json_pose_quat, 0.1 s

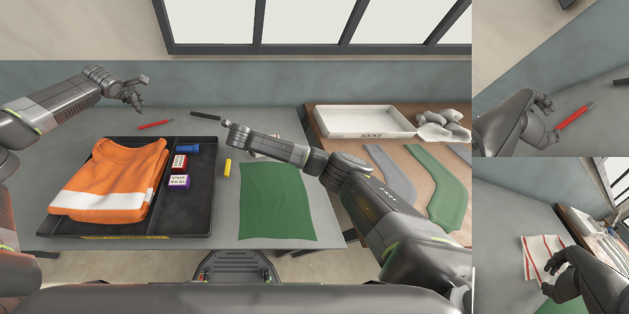R 522 -91 21, 4 -6 -100, 62 -78 7, 20, tips 15 29 124, 24 64 126, 6 64 125, -10 40 66, -21 39 59. L 667 412 151, 14 4 -99, -93 -33 -14, 34, tips 15 -22 124, 24 -71 125, 6 -71 125, -10 -41 66, -22 -39 59. Base. Head 0 50. Camera 95 2 561, 60 0 -80, 0 -100 0
{"right": {"position": [0.522, -0.091, 0.021], "rotation": [0.034, 0.944, 0.327, 0.011], "gripper": 0.020, "thumb": [0.015, 0.029, 0.124], "index": [0.024, 0.064, 0.126], "middle": [0.006, 0.064, 0.125], "ring": [-0.010, 0.040, 0.066], "little": [-0.021, 0.039, 0.059]}, "left": {"position": [0.667, 0.412, 0.151], "rotation": [0.057, -0.815, 0.575, -0.043], "gripper": 0.034, "thumb": [0.015, -0.022, 0.124], "index": [0.024, -0.071, 0.125], "middle": [0.006, -0.071, 0.125], "ring": [-0.010, -0.041, 0.066], "little": [-0.022, -0.039, 0.059]}, "base": [0.000, 0.000, 0.000], "head": [0.002, 0.874]}

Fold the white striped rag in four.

{"right": {"position": [0.522, -0.091, 0.017], "thumb": [0.015, 0.030, 0.124]}, "left": {"index": [0.024, -0.072, 0.125], "middle": [0.006, -0.072, 0.125], "ring": [-0.010, -0.040, 0.066]}}
